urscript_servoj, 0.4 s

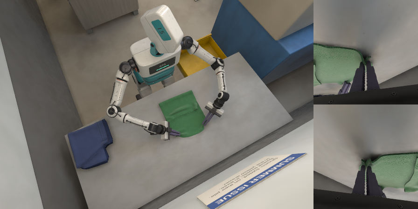R joints 67 44 -70 91 88 -51 155, 589 -88 827, 35 61 -71, -89 45 -5, 5. L joints 55 41 -48 85 84 -64 145, 607 134 826, 34 -61 -71, 89 45 4, 6. Torso joints 259. Base. Camera 736 -307 2154, -31 13 -94, 44 90 -2
servoj([1.1652, 0.7636, -1.2228, 1.5962, 1.5383, -0.8870, 2.7104]) # right
rq_move(245) # right
servoj([0.9539, 0.7085, -0.8438, 1.4857, 1.4735, -1.1144, 2.5228]) # left
rq_move(243) # left
set_torso([0.259])
set_base([0.000, 0.000, 0.0000])

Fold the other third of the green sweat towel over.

servoj([1.2167, 0.7727, -1.1866, 1.6091, 1.6011, -0.9739, 2.4813]) # right
rq_move(241) # right
servoj([1.0098, 0.7255, -0.8264, 1.5171, 1.5190, -1.1958, 2.3166]) # left
rq_move(255) # left
